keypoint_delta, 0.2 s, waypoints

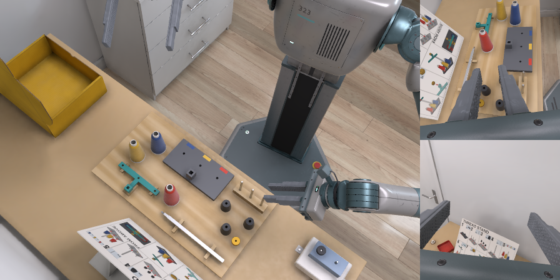R -136 681 588, -11 29 -95, -98 13 15, 128. L 197 1087 403, -72 65 26, 40 8 91, 28. Camera 1403, 2 89 46, 100 -2 0

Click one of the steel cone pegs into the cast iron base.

R500500500500500500500500500 L484551522538523509527525515
